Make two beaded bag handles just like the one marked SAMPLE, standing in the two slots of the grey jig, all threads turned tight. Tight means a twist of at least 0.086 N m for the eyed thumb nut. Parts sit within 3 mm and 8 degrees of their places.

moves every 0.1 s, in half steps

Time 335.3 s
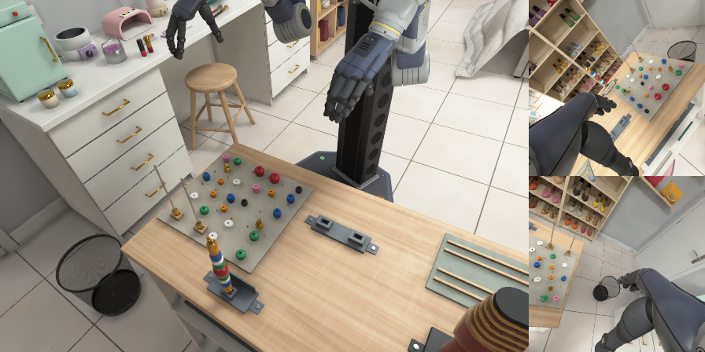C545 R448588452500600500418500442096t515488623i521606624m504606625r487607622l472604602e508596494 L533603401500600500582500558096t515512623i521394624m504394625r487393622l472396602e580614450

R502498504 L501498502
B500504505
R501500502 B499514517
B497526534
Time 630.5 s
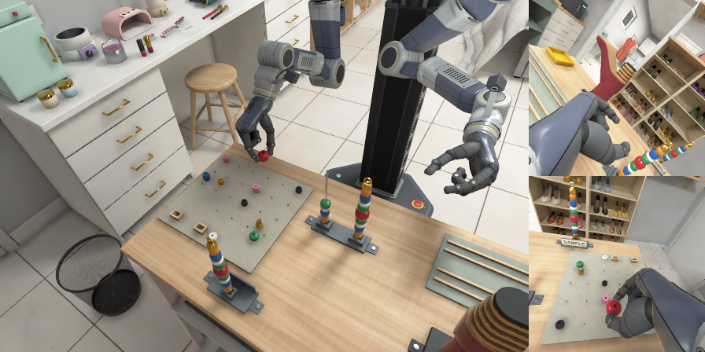C545 R484638403520593468415500448011t515528624i515565626m506544564r490541558l478541553e533634489 L568620356407518468468500595021t516479625i515428625m507456574r490460566l478461560e581619470

R554442441e511486431
R554444441e511482431
R554442441e514478429
R553442440
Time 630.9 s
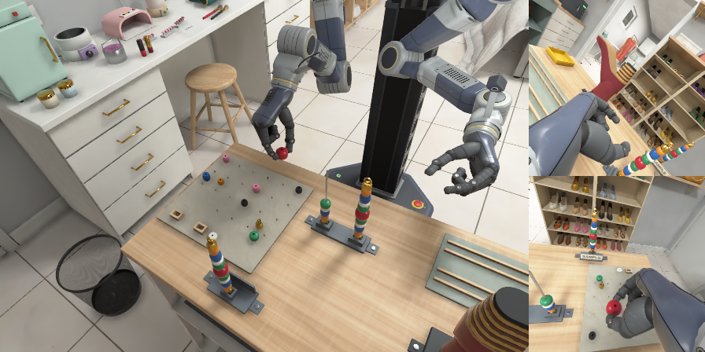C545 R496625390520593468415500448011t514528624i515565626m506545565r490542557l478541552e536630474 L568620356407518468468500595021t516479625i515428625m507456574r490460566l478461560e581619470

R553444440
R554444441
R554446441
R552450442
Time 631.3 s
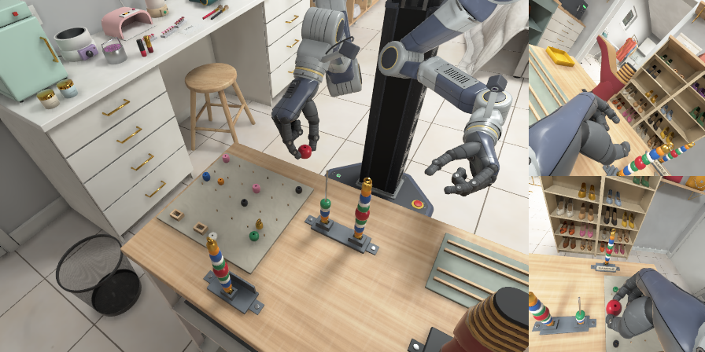C545 R508613376519593468415500448011t514528624i515565626m506545565r490543557l478541552e540623459 L568620356407518468468500595021t516479625i515428625m507456574r490460566l478461560e581619470

R545464447
R536482451
R528496458
R522502469
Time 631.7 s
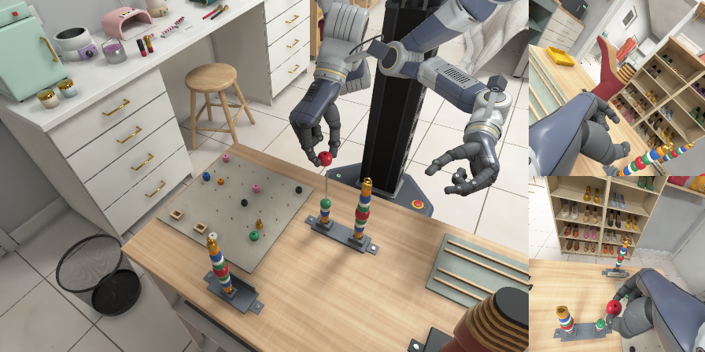C545 R516610366520593469415500448011t514528624i515565626m506545565r490543557l478541552e543616452 L568620356407518468468500595021t516479625i515428625m507456574r490460566l478461560e581619470

R513502484
hold
hold
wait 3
R499500503
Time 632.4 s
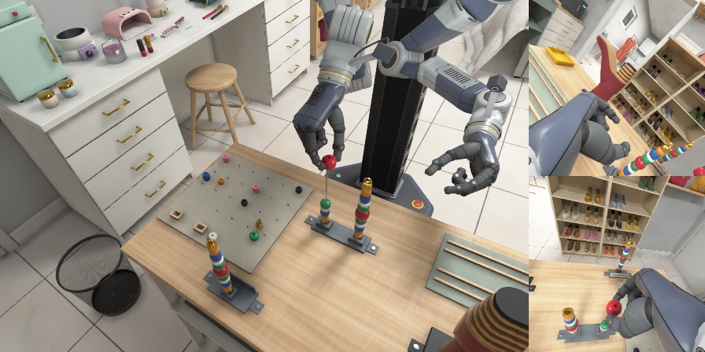C545 R517610365520593468415500448011t514528624i515565626m506545565r490543557l478541552e544616451 L568620356407518468468500595021t516479625i515428625m507456574r490460566l478461560e581619470

hold
Rt502508499
R500498504
hold
hold
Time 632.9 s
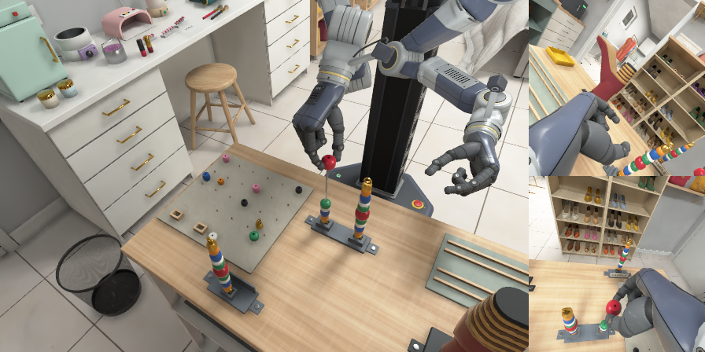C545 R516610365520593468415500448012t515528625i515565626m506545565r490543557l478541552e544616451 L568620356407518468468500595021t516479625i515428625m507456574r490460566l478461560e581619470

R500502500
R500504500
R501506502
R501508502
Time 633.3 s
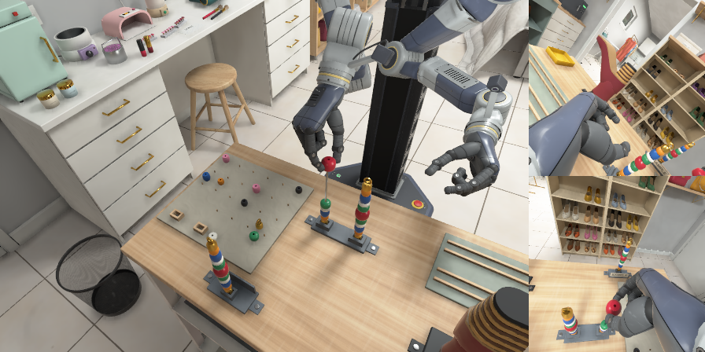C545 R516611365520593468415500448012t515528625i515565626m506545565r490543557l478541552e544616452 L568620356407518468468500595021t516479625i515428625m507456574r490460566l478461560e581619470

R501508502
R501510502
R501518502
R501524502
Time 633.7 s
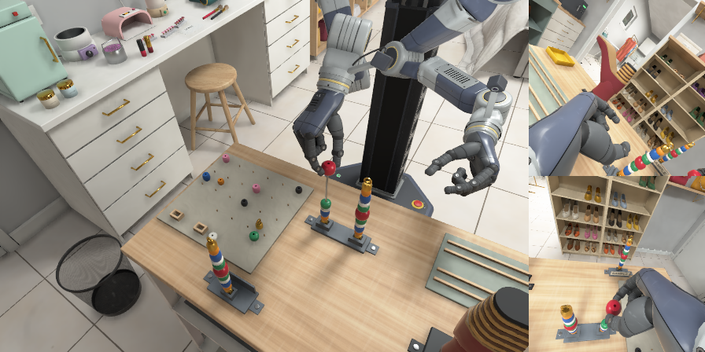C545 R516615364520593468415500448012t515528625i515565626m506545565r490543557l478541552e543618453 L568620356407518468468500595021t516479625i515428625m507456574r490460566l478461560e581619470

R501524502
R501520502
R502512504
hold
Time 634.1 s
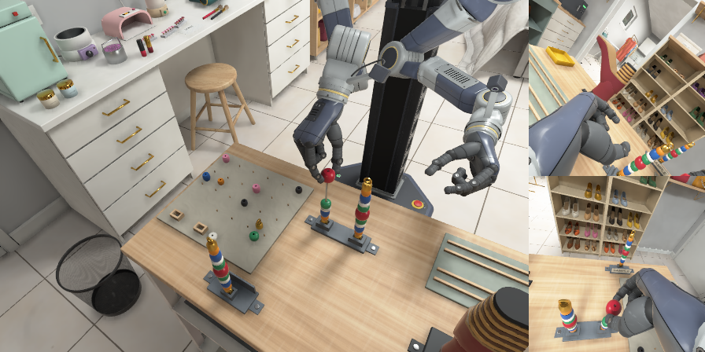C545 R516619365520593468415500448012t515528625i515565626m506545565r490543557l478541552e543620456 L568620356407518468468500595021t516479625i515428625m507456574r490460566l478461560e581619470

R499498503
hold
hold
hold
R501516502
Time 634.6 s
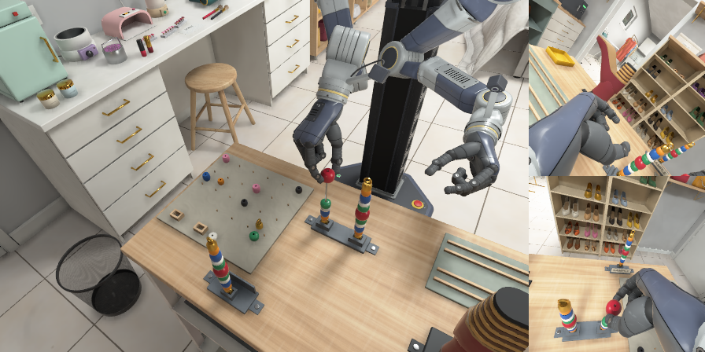C545 R516619365520593468415500448012t515528625i515565626m506545565r490543557l478541552e543620456 L568620356407518468468500595021t516479625i515428625m507456574r490460566l478461560e581619470

R501536502
R501554502
R501562502
R501552502t500508498
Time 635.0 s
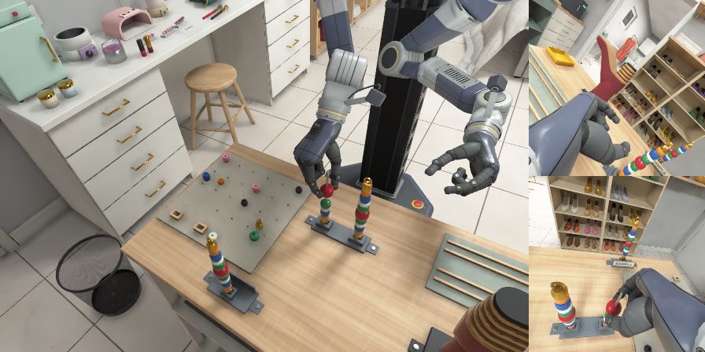C545 R516632365520593468415500448012t515528625i515565626m506545565r490543557l478541552e542624461 L568620356407518468468500595021t516479625i515428625m507456574r490460566l478461560e581619470

R501534502t500506498i501494498
R501516502t500502500i500498500
Rt501499500i500501500
Rt501498500i500502500
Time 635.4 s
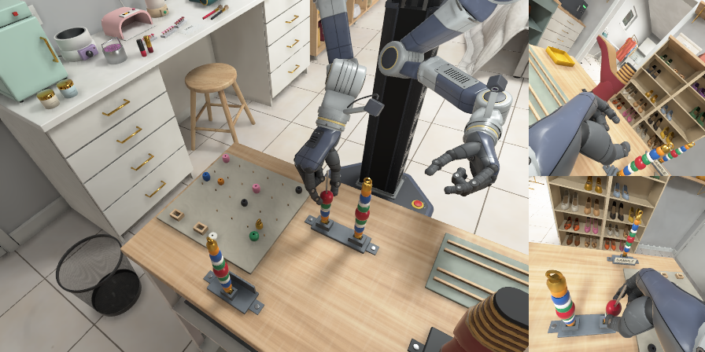C545 R516635365520593468415500448014t515527625i515566626m506545565r490543557l478541552e541625464 L568620356407518468468500595021t516479625i515428625m507456574r490460566l478461560e581619470

Rt500497500i500503500
Rt500496500i500504500
Rt500493500i500507500m500500502r500498503l501498502
Rm500499507r500498504l501499505
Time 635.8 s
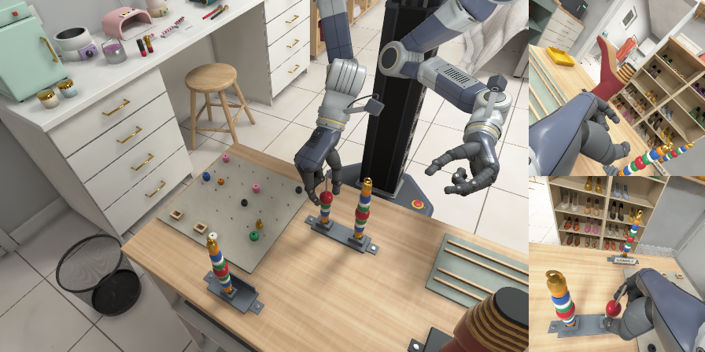C545 R516635365520593468415500448022t515521625i515572626m506545566r490541559l479540553e541625464 L568620356407518468468500595021t516479625i515428625m507456574r490460566l478461560e581619470

Rt500497500m500499507r500497504l500499505
Rm500500505r500500505
Rm500500503r500500504l500500502
Ri500499500r500501503l501500502
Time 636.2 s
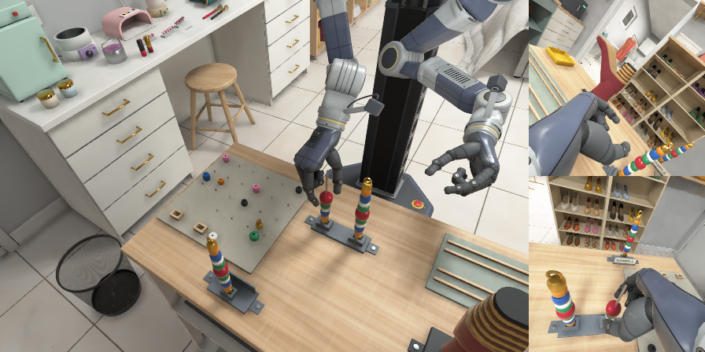C545 R516635365520593468415500448024t515519625i515574626m506544573r490540565l479539558e541625464 L568620356407518468468500595021t516479625i515428625m507456574r490460566l478461560e581619470

Rr500500502
Rm500500501l500500501
Rl500500501
R498498505
R489490522
R476484536500502500500t500503499i500497499
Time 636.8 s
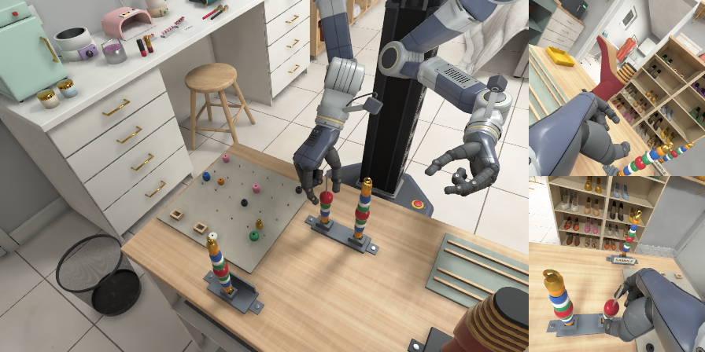C545 R515634366520593468415500448024t515519625i515574626m506544574r490540566l479539560e541626465 L568620356407518468468500595021t516479625i515428625m507456574r490460566l478461560e581619470

R457490533500512500500t500502500i500498500
R441500520500524500500
R437510500500532500500
R439518482500536500500e503482471
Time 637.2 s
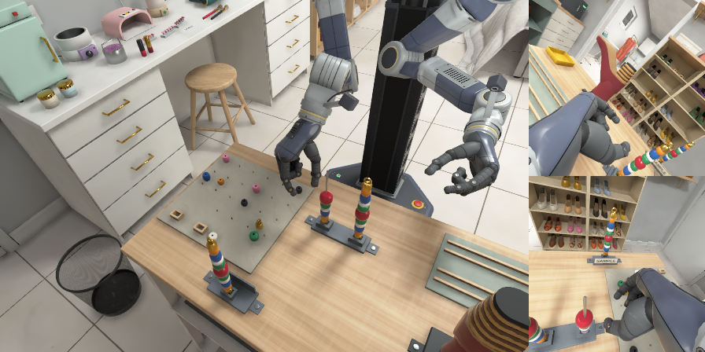C545 R503634370514593465408500462021t515521625i515572626m506544574r490540566l479539560e540626464 L568620356407518468468500595021t516479625i515428625m507456574r490460566l478461560e581619470

R439522477500538500500
R441520477500538500500
R439520477499538503500
R439520477499536503500
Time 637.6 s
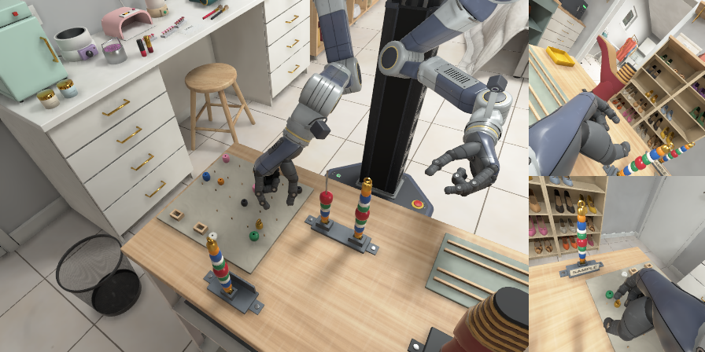C545 R489639364504593463400500490021t515521625i515572626m506544574r490540566l479539560e539620456 L568620356407518468468500595021t516479625i515428625m507456574r490460566l478461560e581619470

R441526477500536500500
R444530480500534500500
R465536488498522501500
R488538496498510501500
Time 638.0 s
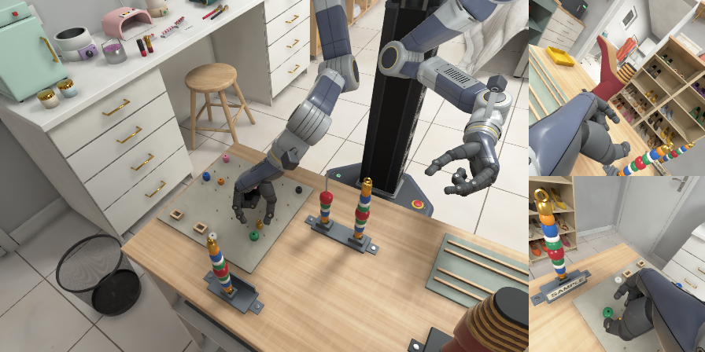C545 R477647359495593463401500514021t515521625i515572626m506544574r490540566l479539560e534614448 L568620356407518468468500595021t516479625i515428625m507456574r490460566l478461560e581619470

R498524501
hold
hold
hold
hold
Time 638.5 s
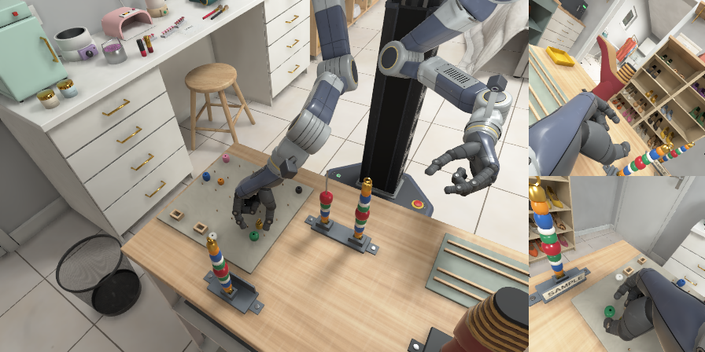C545 R477650359494593463401500515021t515521625i515572626m506544574r490540566l479539560e534614448 L568620356407518468468500595021t516479625i515428625m507456574r490460566l478461560e581619470

R496514502
R493530499
R494534500
R498528501
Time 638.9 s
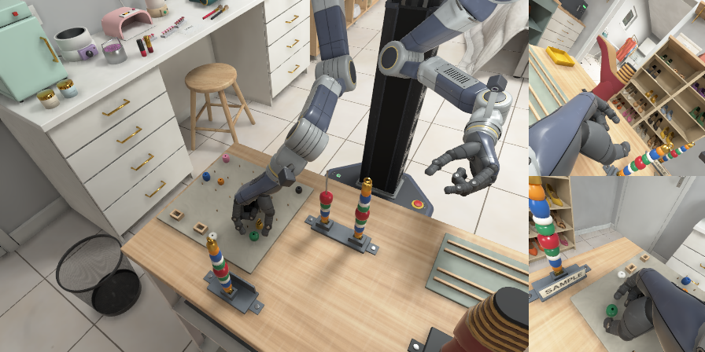C545 R476655358495593463401500515021t515521625i515572626m506544574r490540566l479539560e533614448 L568620356407518468468500595021t516479625i515428625m507456574r490460566l478461560e581619470

R501516502
R501504502
hold
Rt500505500i500495500
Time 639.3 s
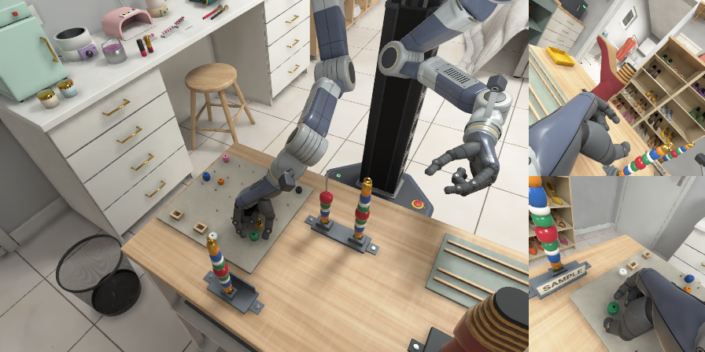C545 R476657358494593463401500515021t515522625i515572626m506544574r490540566l479539560e532614448 L568620356407518468468500595021t516479625i515428625m507456574r490460566l478461560e581619470

Rt500506500i500494500
Rt500506500i500493500
Rt500506500i500493500
Rt500505500i500493500
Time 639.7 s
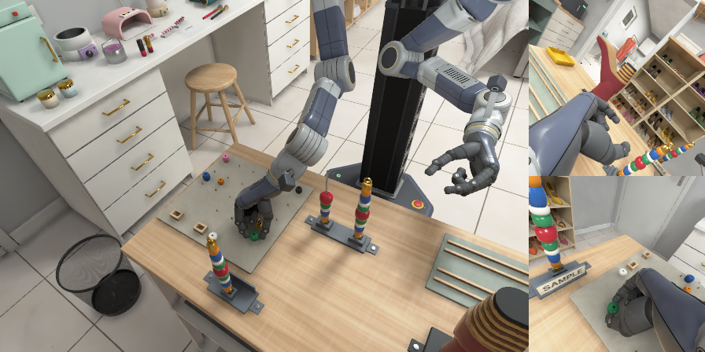C545 R476657358495593463401500515010t515529625i515564626m506544574r490540566l479539560e532614448 L568620356407518468468500595021t516479625i515428625m507456574r490460566l478461560e581619470

Rt499505500i500493500
Rt500504498i501495498
Rt501508497i502491497m500500497r500500497l500500498
Rt501509497i501492497l501500497
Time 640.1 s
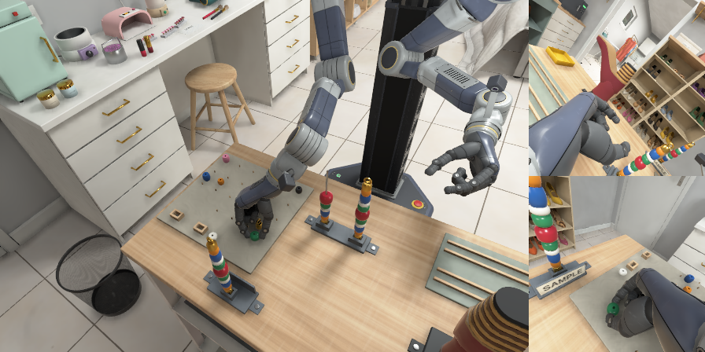C545 R476657358495593463401500515008t515529624i516561626m507544573r490540565l479539559e532614448 L568620356407518468468500595021t516479625i515428625m507456574r490460566l478461560e581619470

Rt501510498i501491498m500500497r500500497
Rt501509498m500500497r500500497l501501497
hold
Rm500500497r500500497l500500498
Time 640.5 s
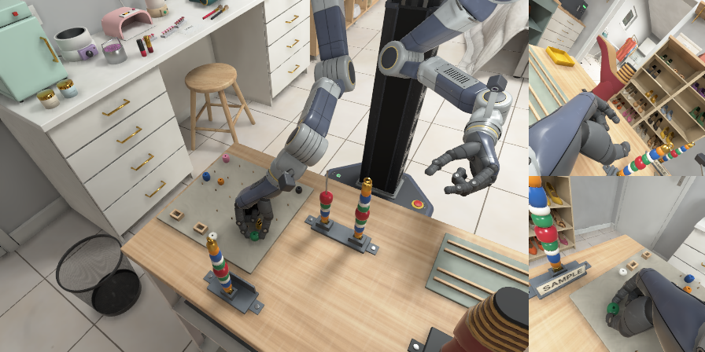C545 R476657358495593463401500515008t515530624i516561626m507544569r490540561l479540555e532614448 L568620356407518468468500595021t516479625i515428625m507456574r490460566l478461560e581619470

R501494502m500500497r500500497l500500498
R501476502
R503452503500498500500m500500497r500501498l500501498
R514428507500492500500
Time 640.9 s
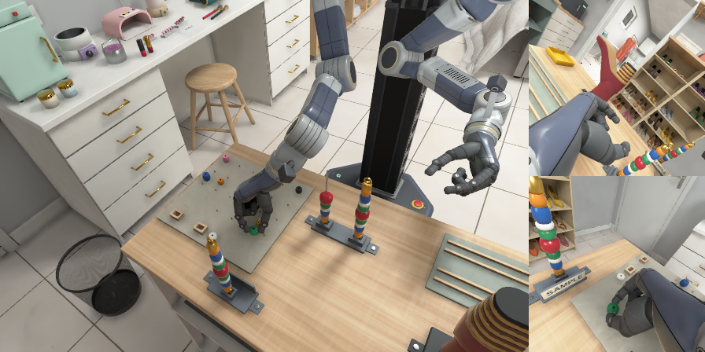C545 R476650359495593463401500514008t515530624i516561626m507544566r490541558l479540553e533614448 L568620356407518468468500595021t516479625i515428625m507456574r490460566l478461560e581619470

R526414511500486500500
R542418518500476500500r499502499
R557430522500468500500
R562436525500464500500e526516522
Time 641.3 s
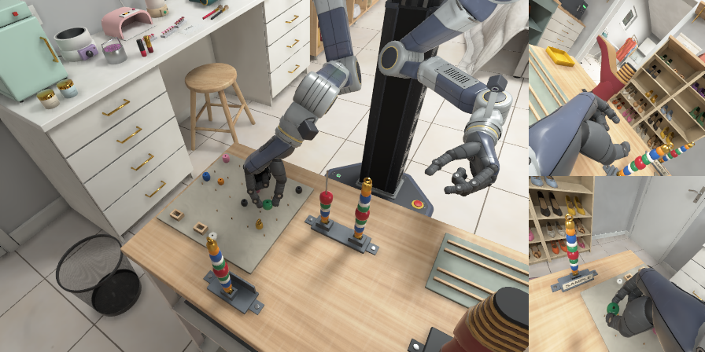C545 R487633363502593462400500493008t515530624i516561626m507544565r490542557l479541552e538617451 L568620356407518468468500595021t516479625i515428625m507456574r490460566l478461560e581619470

R564438526500464500500
R564438526500464500500
R564438524502464499500
R561438523502464499500
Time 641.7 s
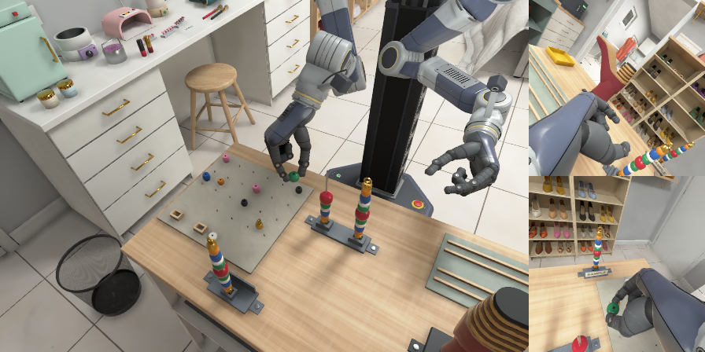C545 R501619368513593465406500466008t515530624i516561626m507544565r490542557l479541552e542619455 L568620356407518468468500595021t516479625i515428625m507456574r490460566l478461560e581619470

R562440520500464500500
R559452506500470500500
R554468489500478500500
R540486475500488500500
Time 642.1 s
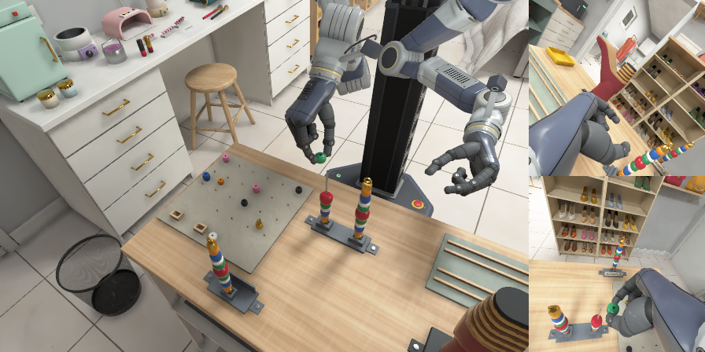C545 R514610368519593468415499448008t515530624i516561626m507544565r490542557l479541552e544617453 L568620356407518468468500595021t516479625i515428625m507456574r490460566l478461560e581619470

R527502470
R514502481
hold
R499498503499500498500
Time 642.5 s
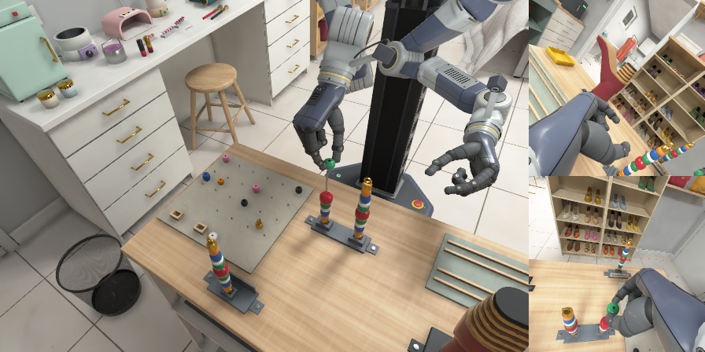C545 R517611365519593468415500448008t515530624i516561626m507544565r490542557l479541552e545616452 L568620356407518468468500595021t516479625i515428625m507456574r490460566l478461560e581619470

hold
hold
R498502501
R498504501
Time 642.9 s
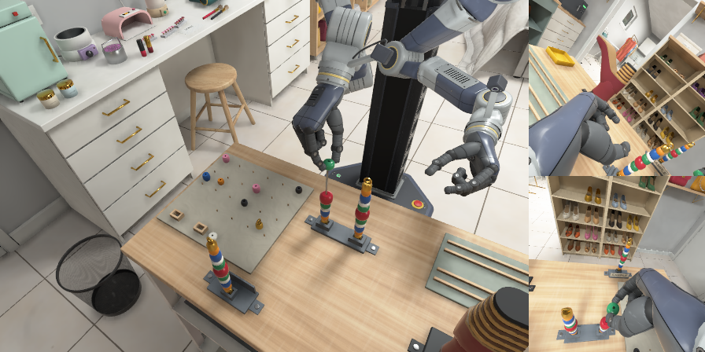C545 R516611365520593468415500448008t515530624i516561626m507544565r490542557l479541552e545616452 L568620356407518468468500595021t516479625i515428625m507456574r490460566l478461560e581619470

R498506501
R499508503
R499510503
R501510502
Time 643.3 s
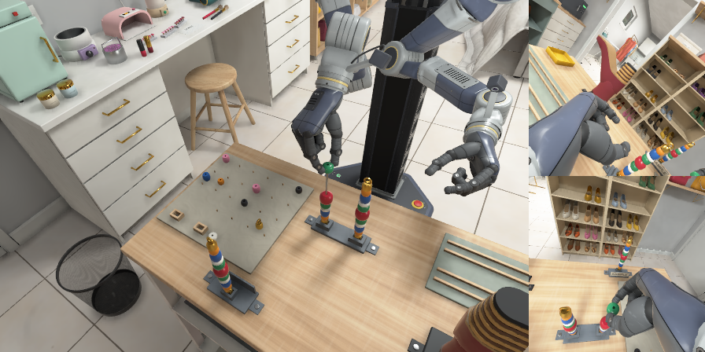C545 R516613364520593468415500448008t515530624i516561626m507544565r490542557l479541552e544617453 L568620356407518468468500595021t516479625i515428625m507456574r490460566l478461560e581619470

R501514502t502509498i501491497
R502516504
R501516502
R501514502
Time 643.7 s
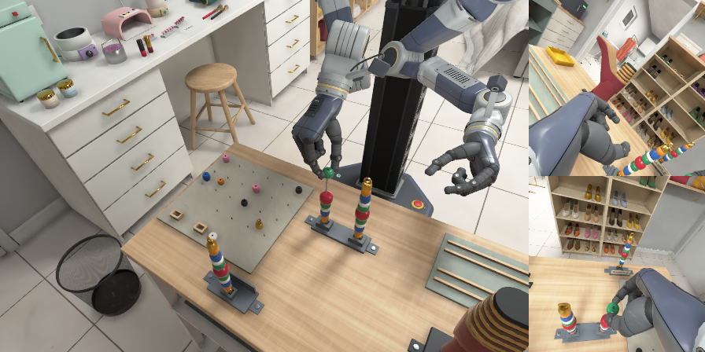C545 R516617364520593468415500448008t516529625i515561626m507544565r490542557l479541552e544618455 L568620356407518468468500595021t516479625i515428625m507456574r490460566l478461560e581619470

hold
hold
hold
hold
R501512502
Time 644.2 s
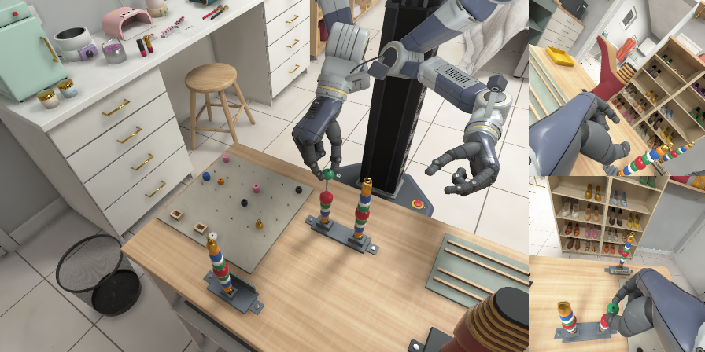C545 R516618364520593468415500448008t516529625i515561626m507544565r490542557l479541552e544619455 L568620356407518468468500595021t516479625i515428625m507456574r490460566l478461560e581619470

R501528502
R501540502
R499544503
R499538503
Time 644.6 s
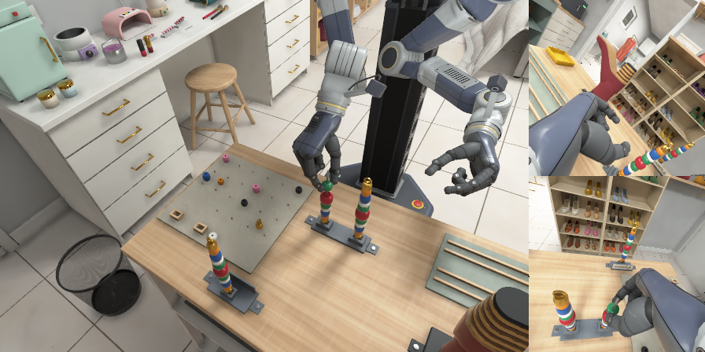C545 R516627364520593468415500448008t516529625i515561626m507544565r490542557l479541552e543622459 L568620356407518468468500595021t516479625i515428625m507456574r490460566l478461560e581619470

R501524502t501507498i501494498
R501512502t500502500i500498500
Rt500499500i500501500
Rt500498500i500502500
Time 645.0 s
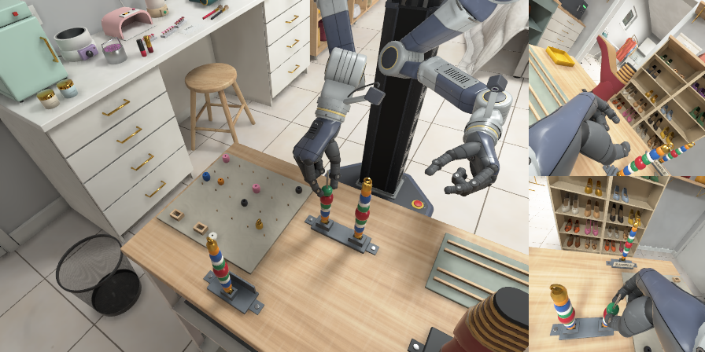C545 R516629364520593468415500447010t516528625i515563626m507544565r490542557l479541552e543623461 L568620356407518468468500595021t516479625i515428625m507456574r490460566l478461560e581619470

Rt500497500i500503500
Rt500496500i499504500
Rt500494500i500508500m500500502r500500503l500499503
Rt500496499i500507499r500500504l500499504
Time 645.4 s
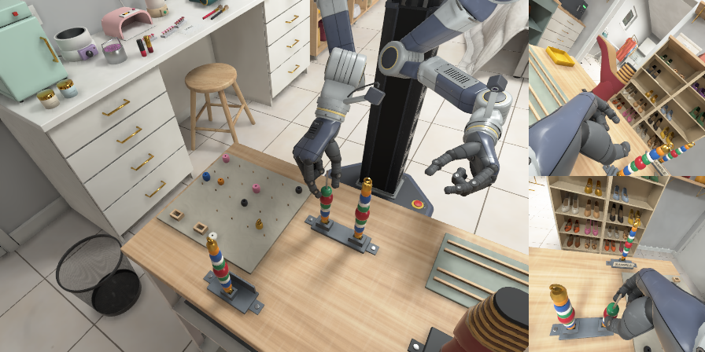C545 R516629364520593468415500448019t515523625i515569626m507544566r490542559l478540554e543623461 L568620356407518468468500595021t516479625i515428625m507456574r490460566l478461560e581619470

Ri500504499m500499507r500500504l500499503
Rm499500506r500497504l500500502
Rm499500506r500498504l500500502
Rm500500502
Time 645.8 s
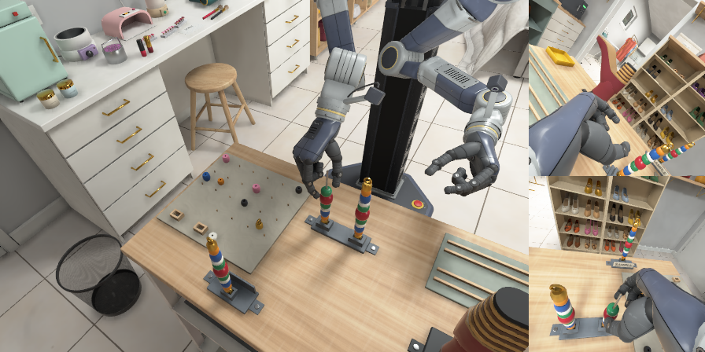C545 R516629364520593468415500448020t515522624i515572625m506543573r490540564l478540557e543623461 L568620356407518468468500595021t516479625i515428625m507456574r490460566l478461560e581619470

Rm500500502r500500502l501500502
hold
Rr500500501
Rl500500501
Rt500497501i500505501
Rt499486502i499515502
Rt500477501i500526500
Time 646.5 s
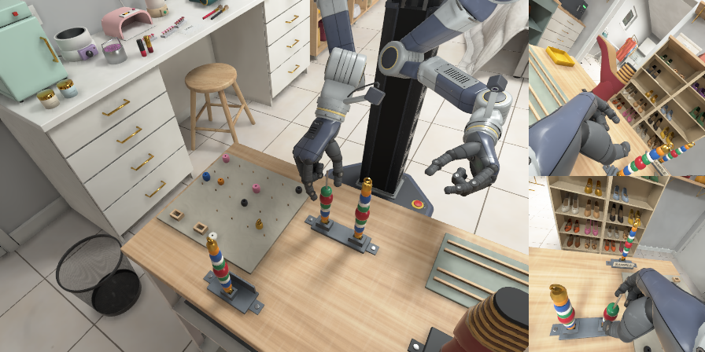C545 R516629364520593468415500448035t515513626i514583627m506543574r490540566l478540559e543623461 L568620356407518468468500595021t516479625i515428625m507456574r490460566l478461560e581619470

Rt500474499i500526498
Rt500479497i501518496
Ri501508498
hold
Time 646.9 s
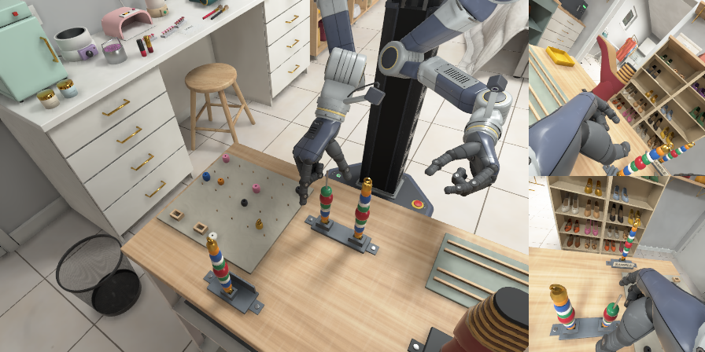C545 R516629364520593468415500448070t515489623i515606624m506543574r490540566l478540559e543623461 L568620356407518468468500595021t516479625i515428625m507456574r490460566l478461560e581619470

Ri500501500
hold
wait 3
R495494513t501512502i500494502
R486490525t501516500i500488502
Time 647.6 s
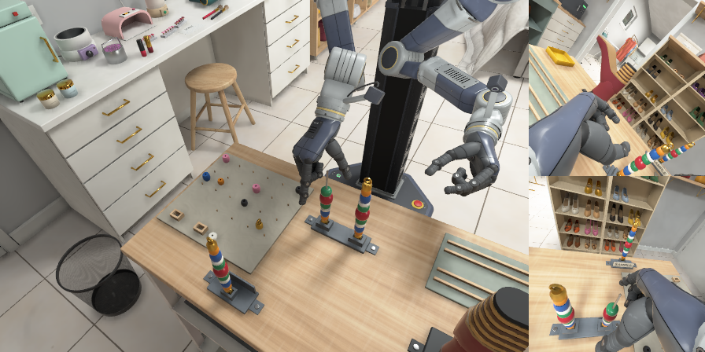C545 R515629365520593468415500448068t515491623i515605624m506543574r490540566l478540559e543623461 L568620356407518468468500595021t516479625i515428625m507456574r490460566l478461560e581619470

R475486534t500516496i500488501
R463486537501498502500t500512491i500489497
R450498525503496501500t501512484i500490490
R438512506503494501500t501511487i501487483
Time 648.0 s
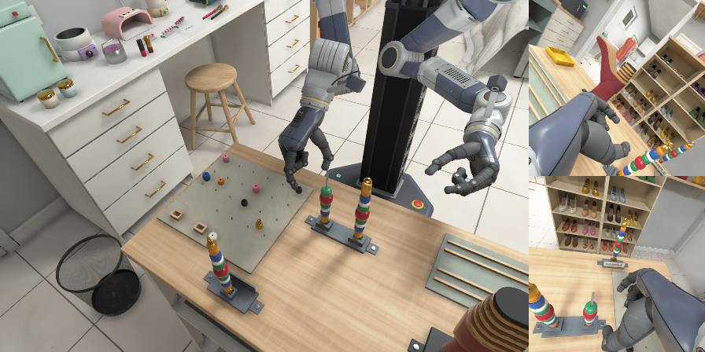C545 R507627372520593469416500446039t516511615i515587622m506543574r490540566l478540559e540625463 L568620356407518468468500595021t516479625i515428625m507456574r490460566l478461560e581619470

R431518494503492501500t501512492i501489486
R431520489502490504500t500503497i501490492
R433522488502490504500t500504499i500497498e479490480
R433522488501492502500t500501499i500498499
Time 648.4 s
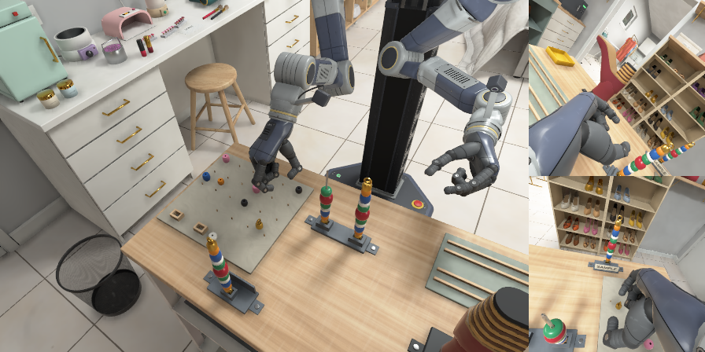C545 R492632369520594473420500440023t517520607i517573608m506543574r490540566l478540559e535623459 L568620356407518468468500595021t516479625i515428625m507456574r490460566l478461560e581619470

R431520489501492502500i500498499m500500499r500500499l501500499
R431522489503492503500i500497500m500500501r501500500l501499500
R432522491503492503500t499499500i500499500m501500500r501500500
R433520490502492504500t500503499i501496499m500500498r500500498l500500499
